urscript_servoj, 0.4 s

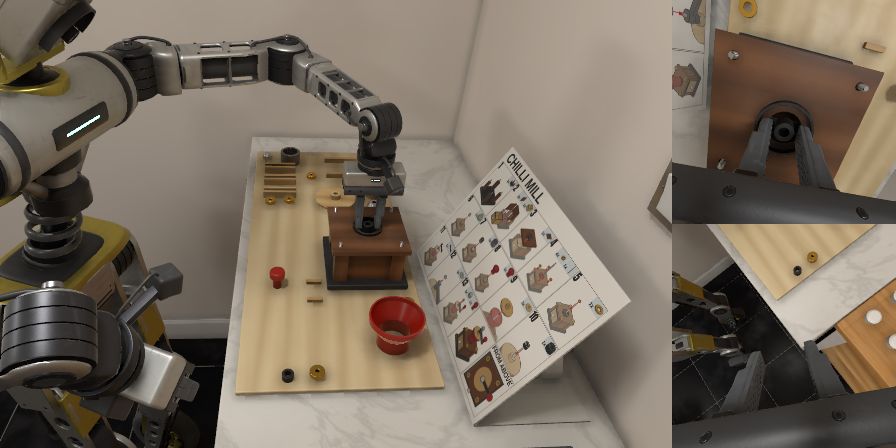R joints 110 78 -104 108 -59 77 -57, 398 -282 220, 5 50 -86, 100 -9 0, 42. L joints 90 41 -95 82 -89 85 -29, 518 234 122, 0 0 -100, -94 -35 0, 26. Torso joints 481. Camera 647 -587 706, -19 79 -58, 96 27 6
servoj([1.9260, 1.3613, -1.8202, 1.8791, -1.0341, 1.3451, -0.9996]) # right
rq_move(158) # right
servoj([1.5756, 0.7234, -1.6548, 1.4232, -1.5495, 1.4905, -0.5147]) # left
rq_move(196) # left
set_torso([0.481])

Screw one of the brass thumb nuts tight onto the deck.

servoj([1.9266, 1.3613, -1.8199, 1.8803, -1.0344, 1.3453, -0.9982]) # right
servoj([1.6169, 0.8416, -1.6383, 1.5299, -1.5343, 1.5360, -0.2732]) # left
